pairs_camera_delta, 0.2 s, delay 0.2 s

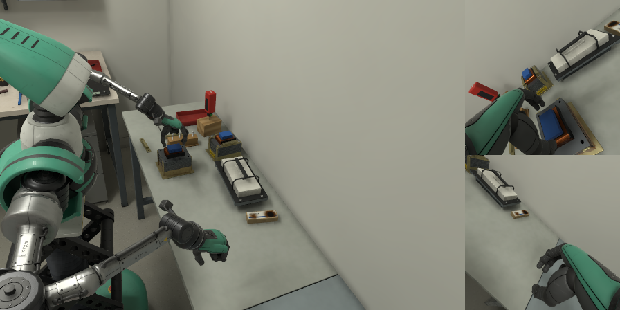R -65 285 978, -9 80 60, 84 -27 48, 30, tips 15 25 124, 24 69 126, 6 70 125, -10 40 66, -22 39 59. L -248 -53 1495, -8 80 59, -90 20 -38, 67, tips 15 -7 124, 23 -89 125, 6 -89 125, -10 -41 61, -21 -40 56. Base. Camera 1005, 8 -80 -59

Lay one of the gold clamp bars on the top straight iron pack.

R: position x=+0 y=+0 z=+0 grip=+1 thumb thumb_x=+0 thumb_y=+0 thumb_z=+0 middle middle_x=+0 middle_y=-1 middle_z=+0 ring ring_x=+0 ring_y=+0 ring_z=+0 little little_x=+0 little_y=+0 little_z=+0 | L: position x=+1 y=-6 z=-4 rotation rx=+0.0 ry=+0.0 rz=+0.1 grip=-3 thumb thumb_x=+0 thumb_y=+0 thumb_z=+0 index index_x=+0 index_y=+2 index_z=+0 middle middle_x=+0 middle_y=+2 middle_z=+0 ring ring_x=+0 ring_y=+0 ring_z=+5 little little_x=+0 little_y=+0 little_z=+3 | base forward=+0 left=+0 turn_left=+0.0
